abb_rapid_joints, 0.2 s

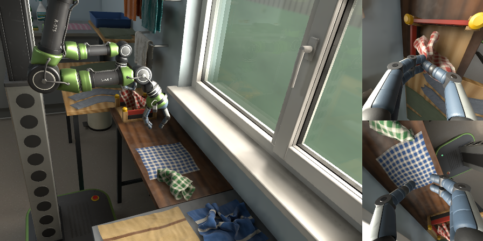R joints 2 -25 119 -15 -57 -155, 367 -255 203, 0 0 -100, -92 38 0, 28, tips 0 -23 145, 12 22 147, -12 22 146. L joints 1 -17 109 0 -102 -1, 405 226 171, 50 0 -86, -86 0 -50, 0, tips 0 6 143, 12 -2 145, -12 -3 143. Torso joints 833. Base. Camera -39 -1247 822, 41 77 -48, 90 -42 10
T_ROB_R: MoveAbsJ [1.9,-24.9,119.0,-15.5,-56.8,-155.2], vmax, fine, tool0;
T_ROB_R: g_MoveTo 28.4;
T_ROB_R: Set_thumb [0.0,-23.2,145.5];
T_ROB_R: Set_index [11.5,22.4,146.7];
T_ROB_R: Set_middle [-11.5,22.2,146.5];
T_ROB_L: MoveAbsJ [1.1,-16.6,108.6,-0.2,-101.7,-1.3], vmax, fine, tool0;
T_ROB_L: g_MoveTo 0.0;
T_ROB_L: Set_thumb [0.0,6.1,143.1];
T_ROB_L: Set_index [11.5,-2.0,144.8];
T_ROB_L: Set_middle [-11.5,-3.2,143.5];
Set_torso [833.2];
Set_base [0.0,0.0,0.0];

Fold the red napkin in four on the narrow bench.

T_ROB_R: g_MoveTo 28.9;
T_ROB_R: Set_thumb [0.0,-23.5,145.5];
T_ROB_R: Set_index [11.5,22.7,146.9];
T_ROB_R: Set_middle [-11.5,22.7,147.0];
T_ROB_L: MoveAbsJ [1.5,-17.5,110.3,-0.1,-100.3,-1.7], vmax, fine, tool0;
T_ROB_L: Set_thumb [0.0,-19.8,126.1];
T_ROB_L: Set_index [11.5,19.2,132.4];
T_ROB_L: Set_middle [-11.5,13.7,133.9];
Set_base [-0.1,0.0,0.0];
